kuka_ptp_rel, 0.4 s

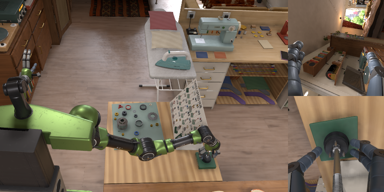R joints 75 47 57 -9 -66 -167, 252 -910 815, -1 1 -100, -4 100 1, 58, tips 0 -38 146, 12 37 147, -12 37 147. L joints 0 18 138 0 -87 0, 642 220 1176, 95 0 32, 32 0 -95, 126, tips 0 75 145, 12 -74 147, -12 -74 147. Torso joints 476. Base. Camera -622 -440 2203, 70 -3 -71, 3 -100 7

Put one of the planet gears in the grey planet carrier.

R: PTP_REL {A1 0.04, A2 1.54, A3 3.80, A4 0.36, A5 -5.26, A6 -0.95}
R: GRIP(58.2)
